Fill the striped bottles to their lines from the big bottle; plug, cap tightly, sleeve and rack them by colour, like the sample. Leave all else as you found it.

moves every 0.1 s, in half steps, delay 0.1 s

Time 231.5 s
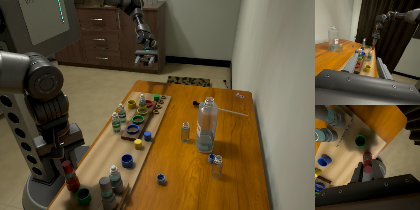C533 R433627363500600500419500442025e392529329 L480607497485500401401500515052e464563610

R511486524500496500500
R524464547502492499500
R532442563500490500500
R538428573500486500500
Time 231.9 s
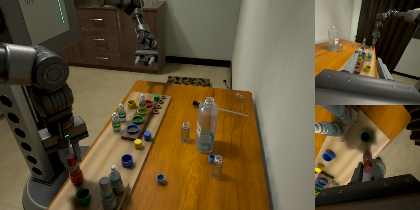C533 R436623369500600501421500439025e396527331 L480607497485500401401500515052e464563610

R540426577500486500500
R542426578500486500500e566440550
R543426580500484500500e567436558
R542428583500484500500
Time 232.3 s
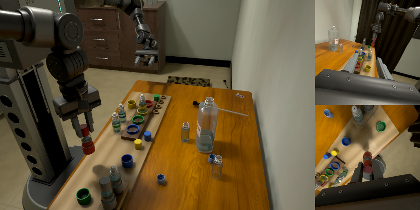C533 R444608384500600500427500432025e408517339 L480607497485500401401500515052e464563610

R542436584500486500500
R546456588501486502500
R550472592503486501500
R553488600502486499500e572484584
